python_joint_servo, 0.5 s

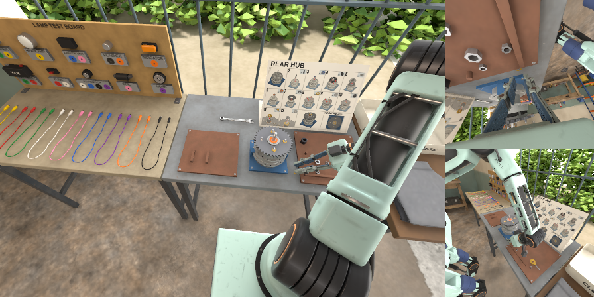R joints 29 58 -16 99 49 71 12, 405 -128 33, 0 71 -70, -100 0 0, 21. Torso joints 414. Base. Camera -8 143 711, 57 6 -82, 11 -99 0
arm.servo_j([0.505, 1.008, -0.277, 1.721, 0.849, 1.247, 0.211])
arm.gripper.move(0.021)
torso.move(0.414)
base.move(0.000, 0.000, 0.000)

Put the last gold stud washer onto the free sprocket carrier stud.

arm.servo_j([0.508, 1.016, -0.275, 1.721, 0.852, 1.239, 0.205])
